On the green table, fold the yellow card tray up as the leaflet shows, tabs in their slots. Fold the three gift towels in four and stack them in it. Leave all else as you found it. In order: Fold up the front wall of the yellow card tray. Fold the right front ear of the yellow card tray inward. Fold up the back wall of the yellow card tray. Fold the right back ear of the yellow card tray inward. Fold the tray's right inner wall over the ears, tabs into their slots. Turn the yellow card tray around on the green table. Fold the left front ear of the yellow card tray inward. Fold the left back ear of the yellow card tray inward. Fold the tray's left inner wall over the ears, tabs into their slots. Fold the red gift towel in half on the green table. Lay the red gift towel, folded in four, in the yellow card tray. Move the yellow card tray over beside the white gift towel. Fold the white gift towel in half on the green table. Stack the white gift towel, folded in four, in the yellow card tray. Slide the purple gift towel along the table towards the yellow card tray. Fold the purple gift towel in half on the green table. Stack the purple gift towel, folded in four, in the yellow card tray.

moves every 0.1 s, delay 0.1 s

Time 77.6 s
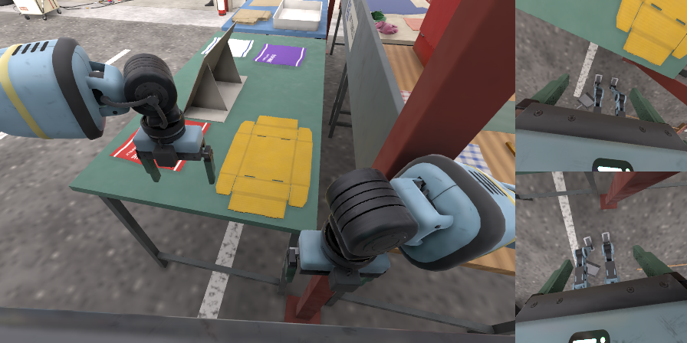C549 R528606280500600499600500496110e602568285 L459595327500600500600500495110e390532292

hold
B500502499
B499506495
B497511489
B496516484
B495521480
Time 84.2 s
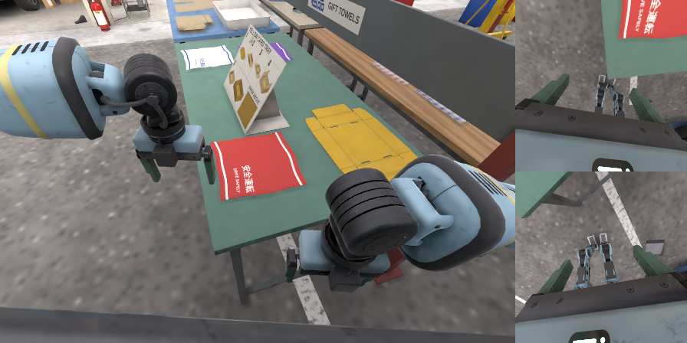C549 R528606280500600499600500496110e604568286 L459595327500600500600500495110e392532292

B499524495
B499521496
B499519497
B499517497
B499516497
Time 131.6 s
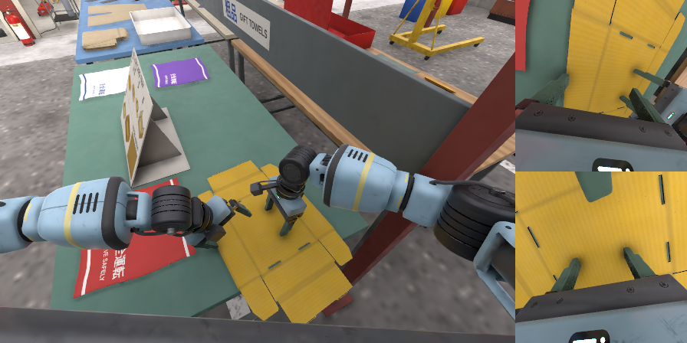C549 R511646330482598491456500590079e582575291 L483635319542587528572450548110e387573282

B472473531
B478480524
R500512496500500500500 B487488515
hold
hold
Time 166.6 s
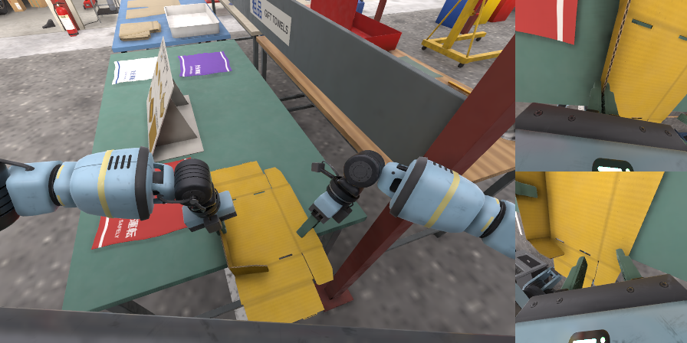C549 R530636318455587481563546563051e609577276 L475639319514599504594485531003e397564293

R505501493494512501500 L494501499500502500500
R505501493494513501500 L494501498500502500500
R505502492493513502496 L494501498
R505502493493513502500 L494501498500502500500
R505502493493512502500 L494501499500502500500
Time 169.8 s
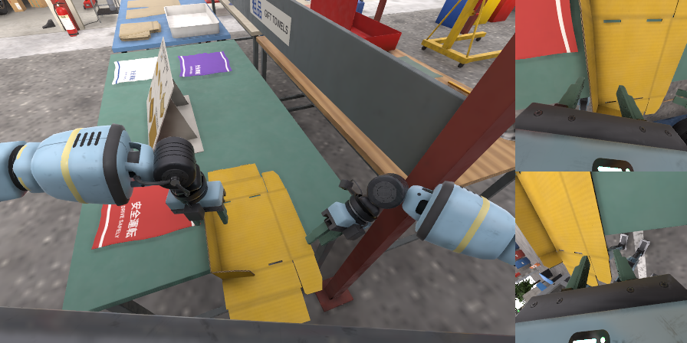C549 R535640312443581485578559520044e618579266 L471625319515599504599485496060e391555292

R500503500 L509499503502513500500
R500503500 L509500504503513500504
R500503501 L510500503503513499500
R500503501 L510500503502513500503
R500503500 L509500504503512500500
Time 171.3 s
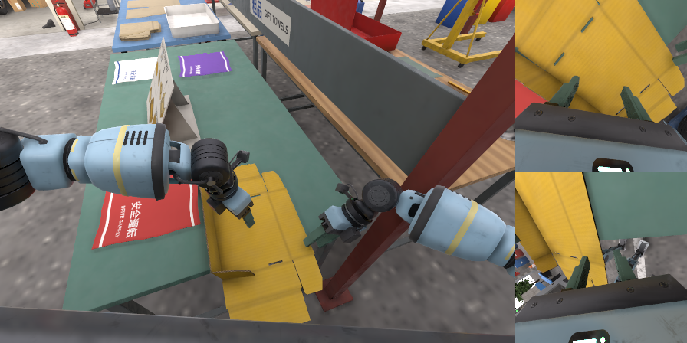C549 R535645313443581484578559521044e616582266 L488629326518598510570494429077e405555299

R499503499 L506511503504512500503
R499502499 L504511503505512500500
R499503499 L502518501503509500500
R499503500 L501529500502505500500
R499502500 L500528500
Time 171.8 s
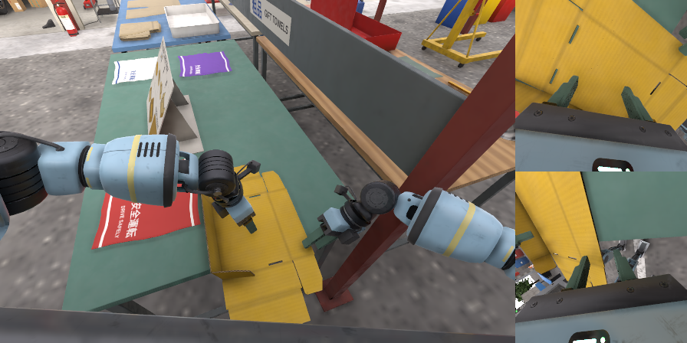C549 R534646312443581484578559521044e616582266 L490636327520597513555500416080e408558300

L500514500500500500500
hold
hold
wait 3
L500499499
hold
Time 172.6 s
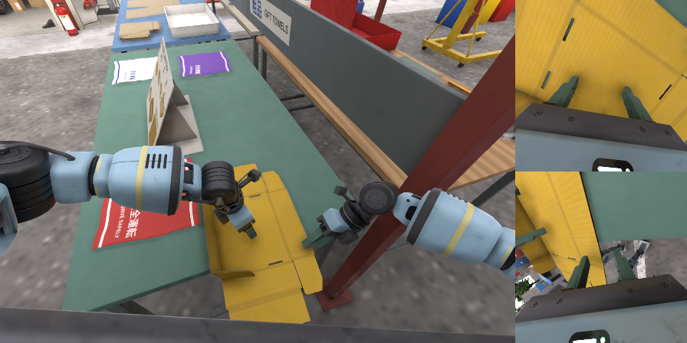C549 R534646312443581484578559521044e616583266 L490642327520597513554500416080e409562299

hold
hold
L500503500
L500507500
L500510500
L500509500
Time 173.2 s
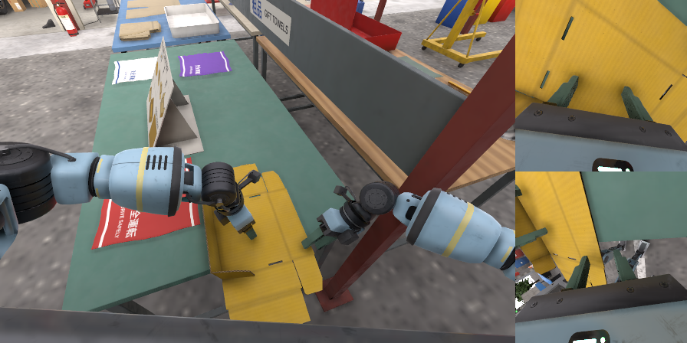C549 R534646312443581484578559521044e616583266 L490643327520597513554500416080e409563299

L500507500
L499509500
L499511500
hold
hold
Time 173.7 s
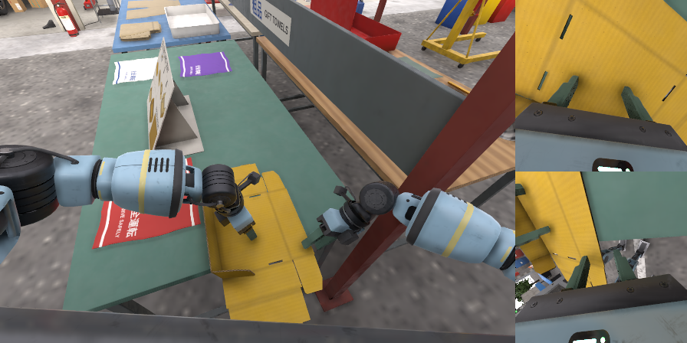C549 R534647313443581484578559521044e616583267 L490645328521597513554500416080e409564299

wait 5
R496500500
R491500499
R489500499e497498504
R490500499501501499500
R491499499
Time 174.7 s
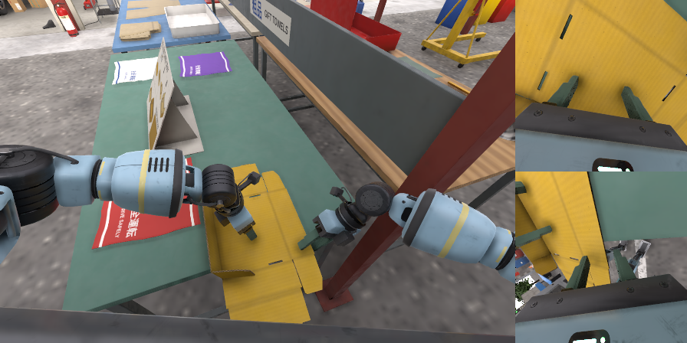C549 R531647312443581484578559521044e615583268 L490645327521597513554500416080e410564299

R491498499
R494494500
R496490500
R495489500
R494489500
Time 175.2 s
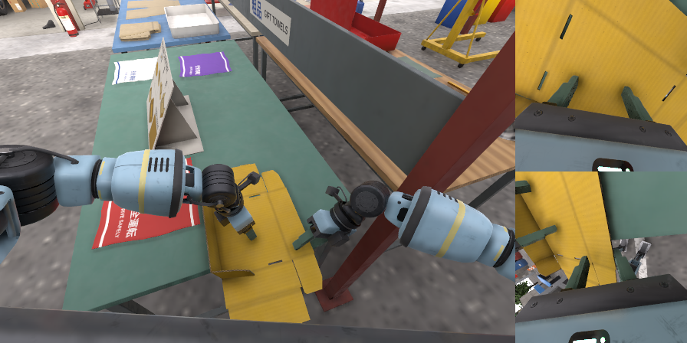C549 R528644311444582486579558521045e614582269 L490645327520597513554500416080e409564299

R493489500
R492489499
R491489499
R490490498
R489490498
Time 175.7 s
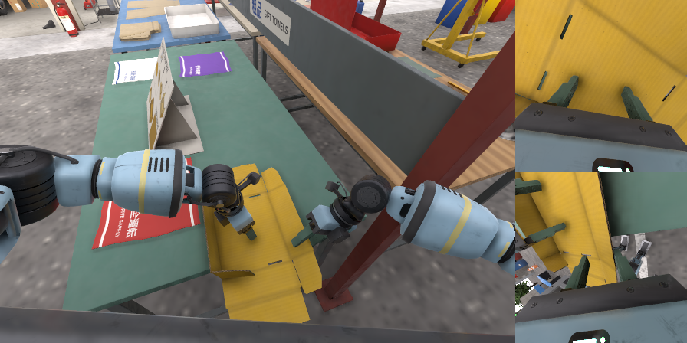C549 R526639311445582486579557521045e614580270 L490645327520597513554500416080e409564299

R489491499499499502497
R490492503
R491493506500500501497
R492493509
R493494511500500501497
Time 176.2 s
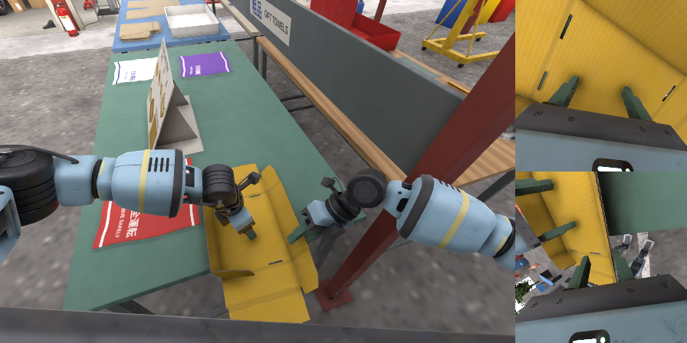C549 R523635311444581485579558520041e613580272 L490645328521597513554500416080e409564299

R493495511
R492496511
R492497511
R491497511501500501496 L500512499
R491497511
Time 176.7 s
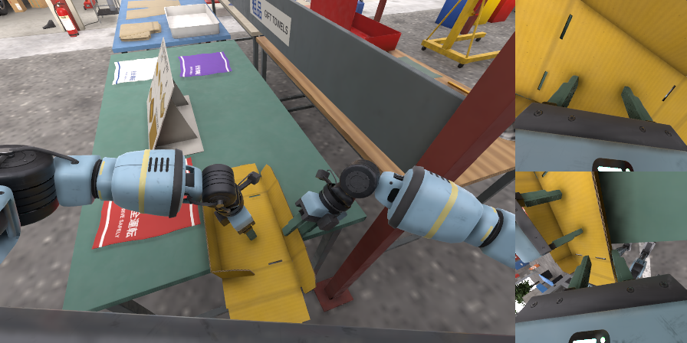C549 R520633316444581485579558520038e609580275 L490645328521597513554500416080e409564299

R491497511500500501497
R491498511500500501500
R491498511501500501497
R491498511
R490498510
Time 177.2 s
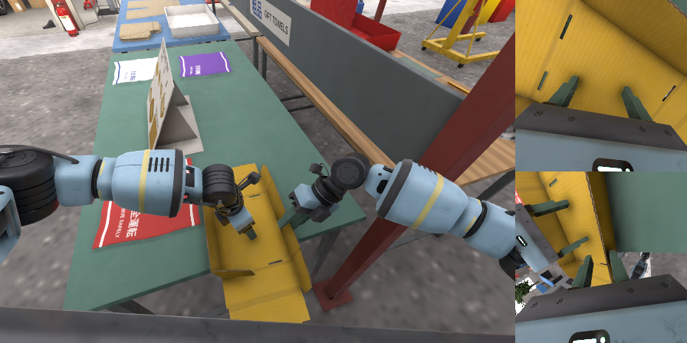C549 R516633320444582485579558521031e605580279 L490645328520597513554500416080e409564300

R490499509
R489499508
R488500506500500501500
R487500503
R487502501
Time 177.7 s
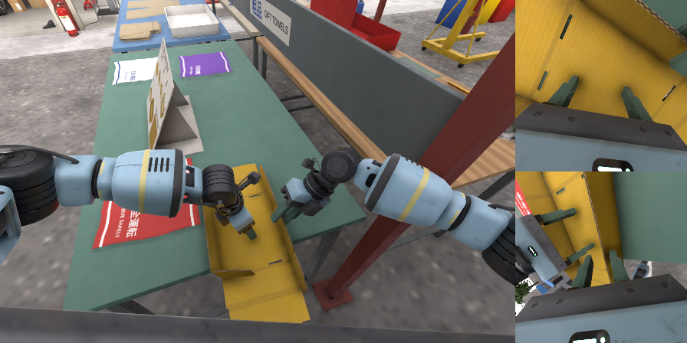C549 R512632324444582485579558521030e600580282 L490645328520597513554500416080e409564300

R488504500e494500503
R489505498
R490505498
R493505498
hold
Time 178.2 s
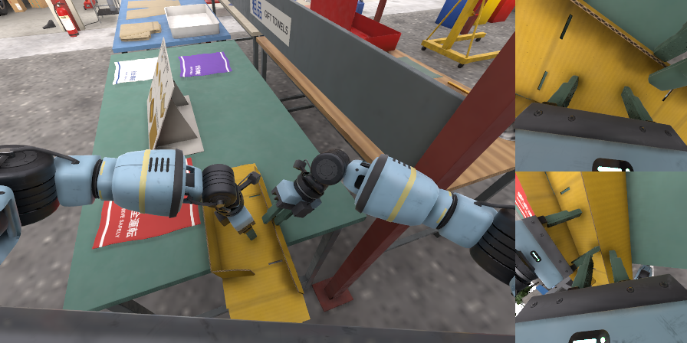C549 R506634323444582486579558521030e596580283 L490645328521597513554500416080e410564300

hold
hold
R498502500
R497504500
R496505499
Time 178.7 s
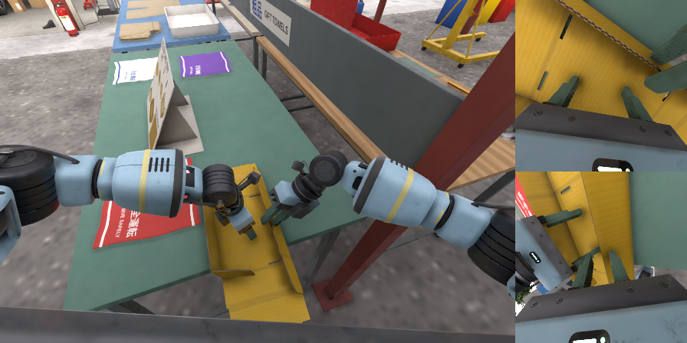C549 R506634323444581486579558521030e596581283 L490645328521597513554500416080e410564300

R497505499
R497505500
R497506500
R497506500
R498506500
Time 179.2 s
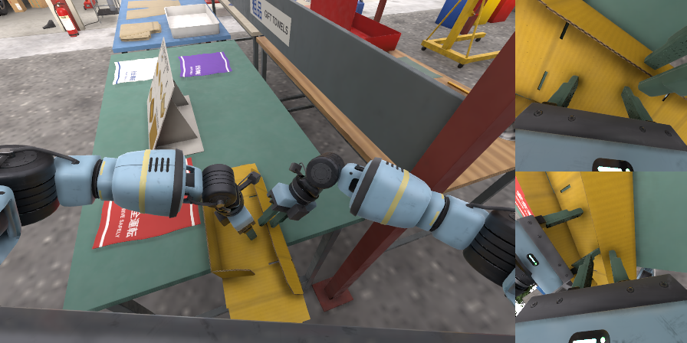C549 R504636323444581485578558521030e595582284 L490645328521597513554500416080e410564300

R498505500
R500501501
R501501501
hold
hold
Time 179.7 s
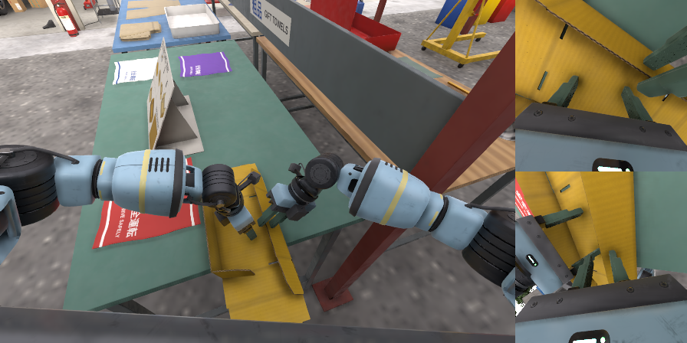C549 R504636323444581485579558521030e595582284 L490645328521597513554500416080e410564300

hold
hold
hold
R501502501
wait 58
R507496498
R515490495499500501500
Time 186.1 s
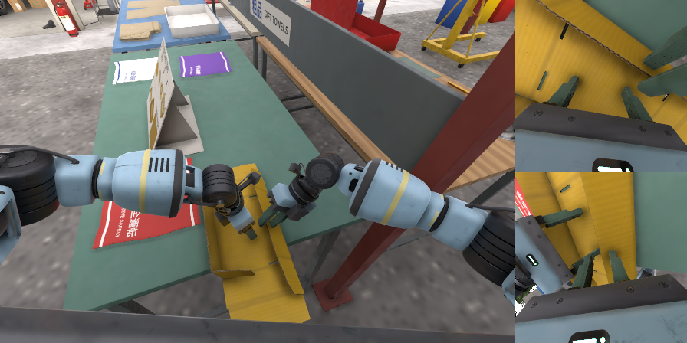C549 R504636323444581485578558521030e595582284 L490645328521597513554500416080e410564300

R520490494499499500500
R522493493
R522495493500500499500
R523498493500500498500
R522499491500500497500
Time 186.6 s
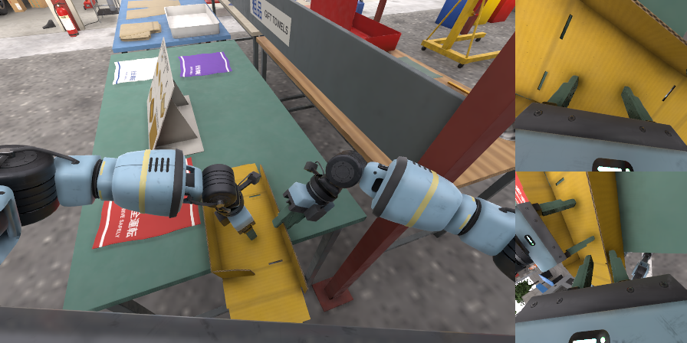C549 R514631319444582485579558521030e604579279 L490645328521597513554500416080e410564300

R521500489500500497505
R519502486501500497500
R518502485501500496503
R518502484501500495500
R517503483501500495505e515491490
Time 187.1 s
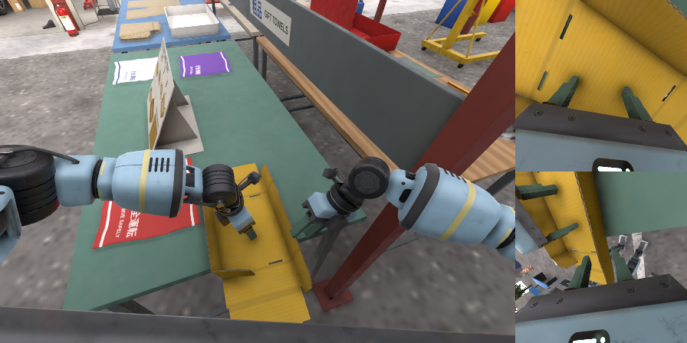C549 R525631312449585486582552522038e614577273 L490645328521597513554500416080e410564300

R517504483501500495500
R517504484501500495505
R516508483501500494500
R515511484501500493506
R513514486501500493500
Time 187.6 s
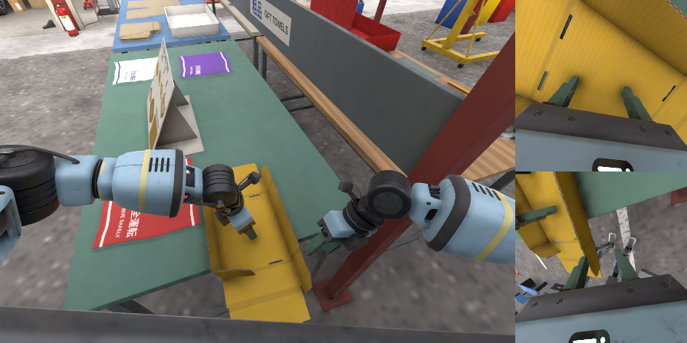C549 R535633302458590489587543523048e622573267 L490645328521597513554500416080e410564300

R512516488501500494506
R511518490502500493500
R508521492502500493508
R501522495501500496500
R496522497
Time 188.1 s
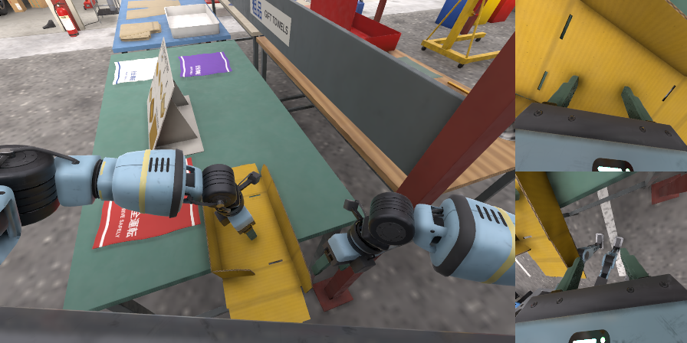C549 R541642295470595492592531525068e623575264 L490645328521597513554500416080e410564300

R497514500
R499505501
hold
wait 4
R501501502
hold
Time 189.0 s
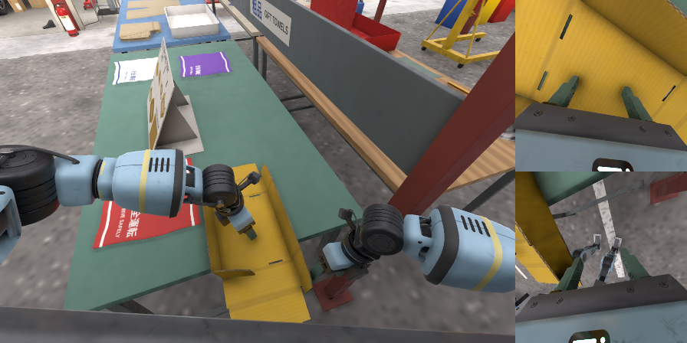C549 R540647294471595492592530525068e622578264 L490645328521597513554500416080e410564300

hold
hold
R495499499
R489497496
R487496495
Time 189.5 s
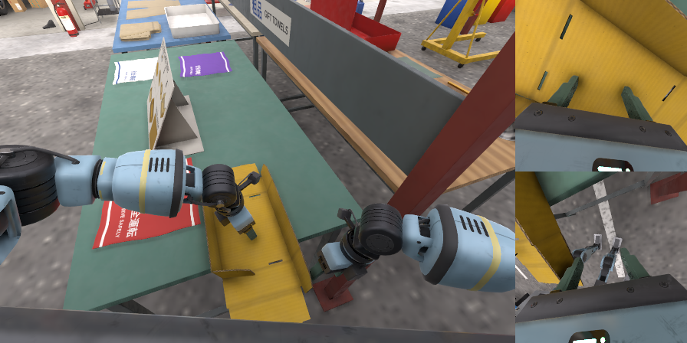C549 R538647294471595493592530525068e621578264 L490645328521597513554500416080e410564300

R487496496
R487496498
R486496500
R486496501
R486496503e490500511
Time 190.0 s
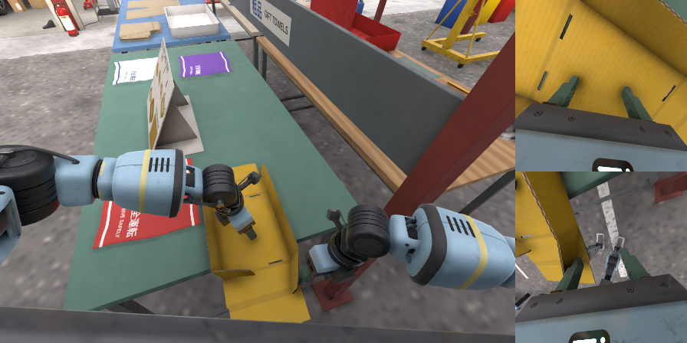C549 R531645292471596492592529525068e617580267 L490645328521597513554500416080e410564300

R486497505
R487497506
R488497507
R488497509
R489498510
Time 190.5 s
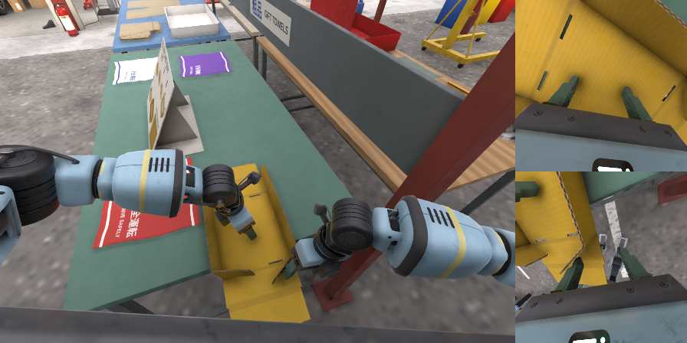C549 R524643295471596492592530525068e612581272 L490645328521597513554500416080e410564300

R490498511
R491499512
R492499513
R494500514
R495500515
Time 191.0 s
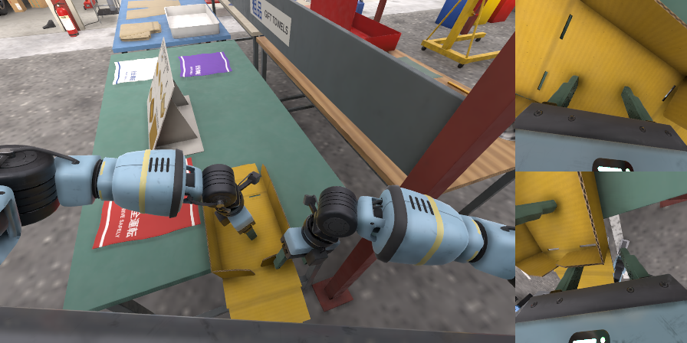C549 R519642301471596492592530525068e606581277 L490645328521597513554500416080e410564300

R496500515
R497501515
R499502515
R501502515
R501501510
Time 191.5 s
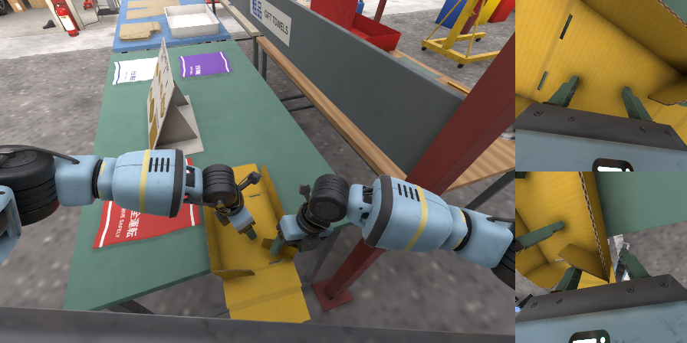C549 R517642308471595492592530525068e602581280 L490645328521597513554500416080e410564300

hold
hold
hold
R500501501500500499497
R499501504500500498500
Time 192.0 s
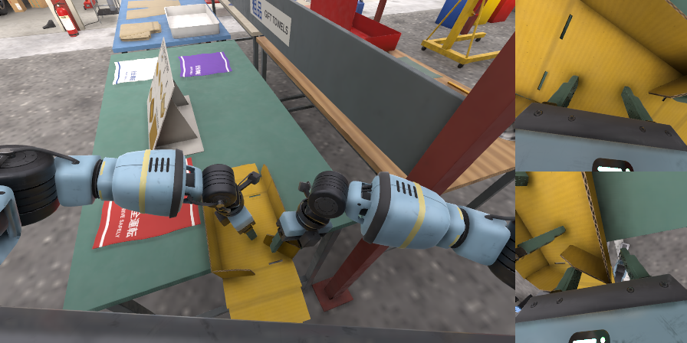C549 R517642310471596493592529525068e602581280 L490645328521597513554500416080e410564300

R498500506500500497497
R498500507500500496500
R498500506501500496497
R500501505501500496500
R500501504501500497497
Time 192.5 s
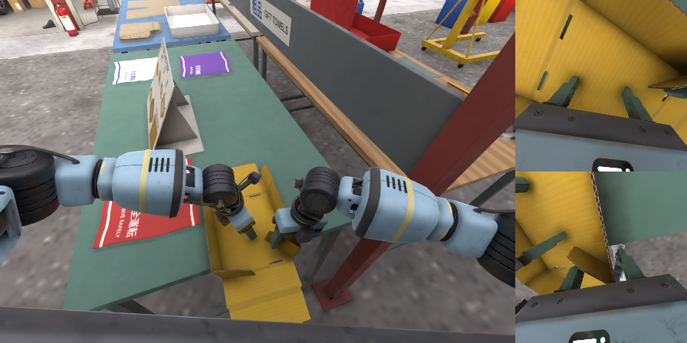C549 R516642312478597494594523525059e598580283 L490645328521597513554500416080e410564300

R500501503501500497500
R501501503501500496497
R502501503501500496500
R502502503501500496497
R502502502501500496500
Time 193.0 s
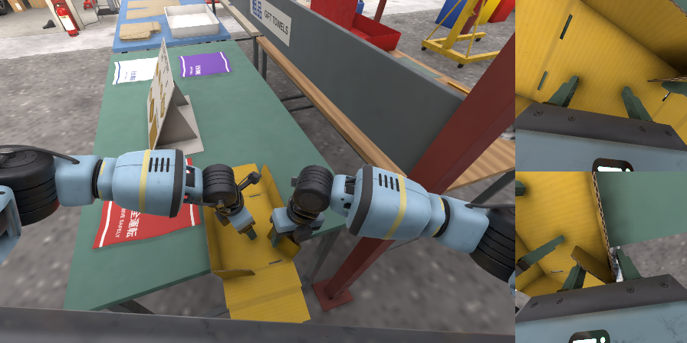C549 R517642313484599496595516526050e595579285 L490645328521597513554500416080e410564300

R502502502500500496497
R501501502500500498500
R501501502500500499497
R501501501500500500500
R500501501500500500497
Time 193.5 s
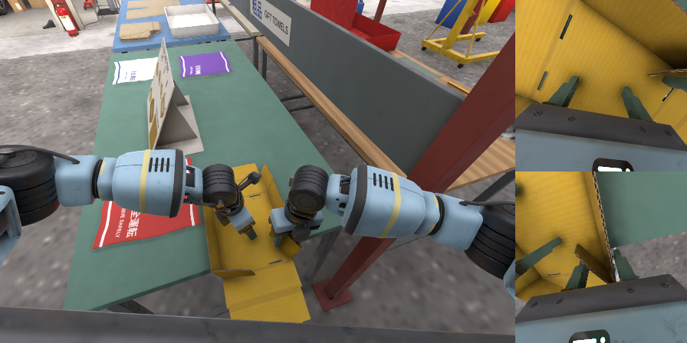C549 R517642314489599496596512526044e594579286 L490645328521597513554500416080e410564300

hold
R500500501500500500497
hold
R501501502500500500497
hold
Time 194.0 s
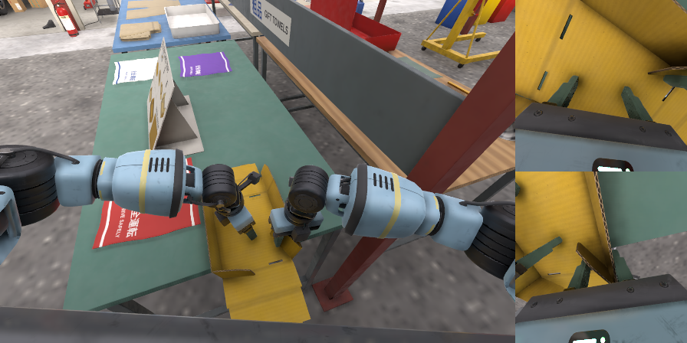C549 R517642314489599497596512526036e594579286 L490645328521597513554500416080e410564300

R500501501500500500497
hold
R500501501500500500497
hold
R500501501499500500497
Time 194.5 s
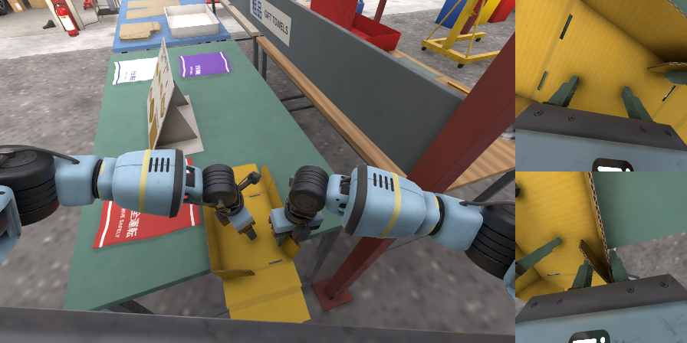C549 R517642314489599497596512526030e594579286 L490645328521597513554500416080e410564300

hold
R500500501500500500497
hold
R500501501500500500497
Re501497502
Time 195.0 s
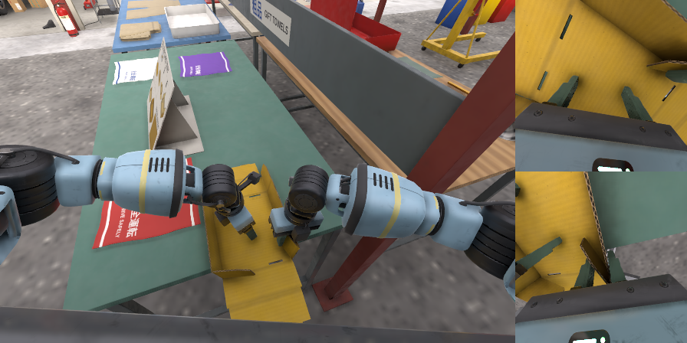C549 R517642314489599496596512526022e594579286 L490645328521597513554500416080e410564300

hold
hold
hold
R500500499500500503525
R499499496499500505538
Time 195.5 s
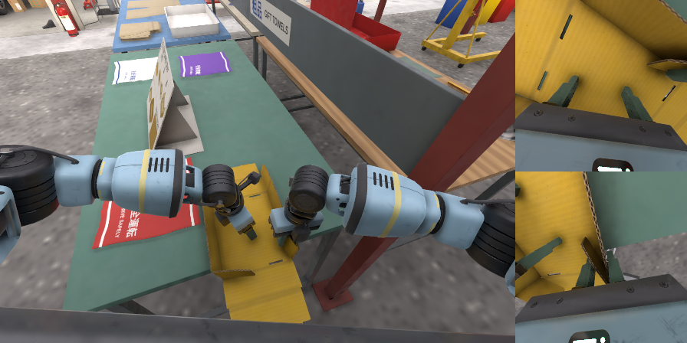C549 R517642314488599496596512526021e594578286 L490645328521597513554500416080e410564299

R500496493498500505500
R500492490499500505526
R501490489499500504500
R503490488499500503500
R504490487
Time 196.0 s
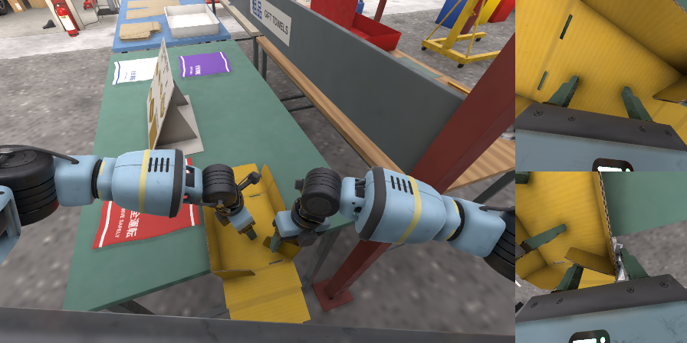C549 R517638308479598495594521526066e599578283 L490645328521597513554500416080e410564299

R504490487 L499512499
R505490488
R506490488499500500497
R506490489
R507489490500500500497
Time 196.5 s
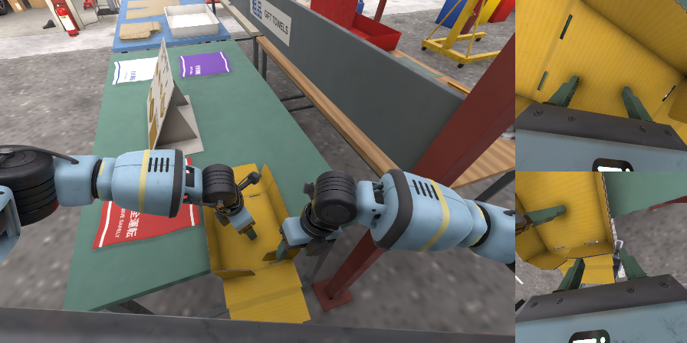C549 R520632301478597494594522526063e604577281 L490645328521597513554500416080e410564299

R508488492
R508488494
R504493497
R502498499
hold
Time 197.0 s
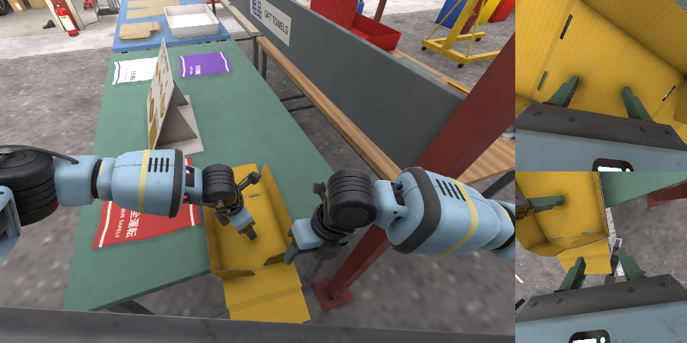C549 R523627297478597495594522526060e609574279 L490645328521597513554500416080e409564299

hold
L499502501500497501492
L499502502499493501488
L499503506499491501500
L498503509500490501496
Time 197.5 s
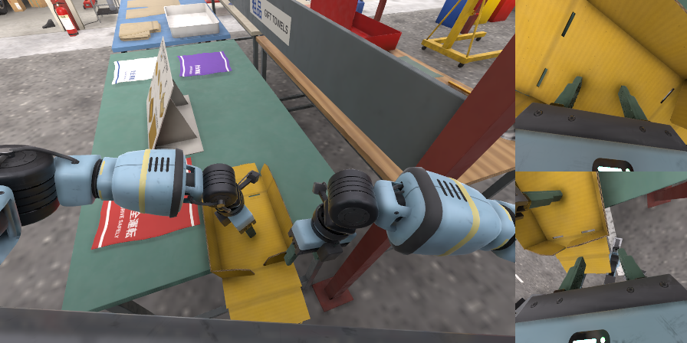C549 R523626297478597494594522526060e609574278 L490644328519597514560500420067e410564299

L497503511499489501500
L497503513499488501495
L496502515499488501500
L496502515499489501495
L497502513499489501500
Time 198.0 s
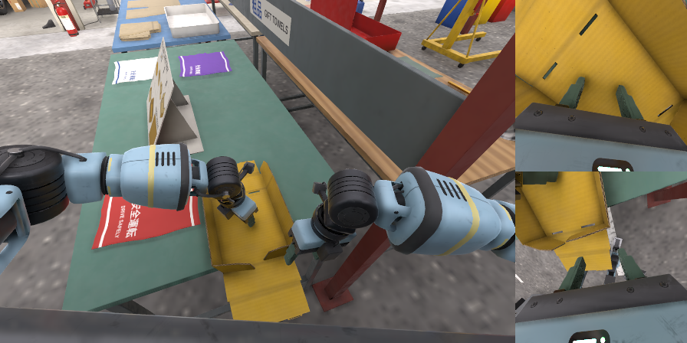C549 R523627297478597494594522526060e609574279 L488645335514598515575500434054e412564300

L498503511499489501497
L498505507500490501500
L499507504500491501500
L499508503
L499508502500498501500
